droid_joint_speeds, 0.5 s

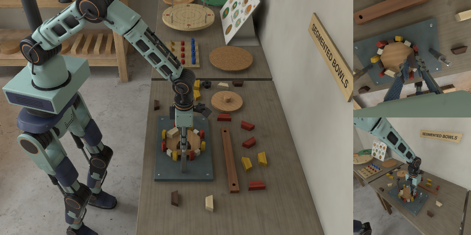R joints 10 47 9 92 -9 42 -13, 575 -35 99, 1 0 -100, 28 -96 0, 23. Torso joints 440. Base. Camera 802 -863 1042, -21 69 -69, 96 29 0

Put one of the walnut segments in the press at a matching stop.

[-0.01, 0.08, -0.01, 0.00, -0.01, -0.07, 0.01, 0.91, 0.000, 0.000, 0.000, 0.000]
